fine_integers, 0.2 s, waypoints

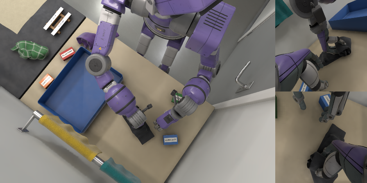R 439 56 33, -34 -54 -77, 47 61 -63, 22, tips 15 29 124, 21 66 126, 4 65 125, -12 62 122. L 410 203 83, 0 0 -100, -91 43 0, 40, tips 15 -19 124, 21 -75 125, 4 -75 125, -12 -75 122. Base. Camera 498 108 1302, -13 -7 -99, -44 90 0
43902,5628,3275,-8814,-26735,9779,2185,1545,2856,12430,2126,6570,12557,360,6512,12519,-1226,6240,12190,40950,20273,8350,-16825,26499,-7,4036,1526,-1929,12413,2122,-7469,12500,421,-7461,12476,-1233,-7500,12170,0,0,0

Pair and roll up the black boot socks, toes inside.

43982,5736,3276,-8924,-27443,8459,2347,1519,2819,12366,2121,6599,12535,361,6624,12520,-1226,6640,12190,40948,20256,8358,-16824,26496,6,4028,1518,-1941,12413,2118,-7540,12505,418,-7469,12475,-1230,-7505,12166,-7,-10,0
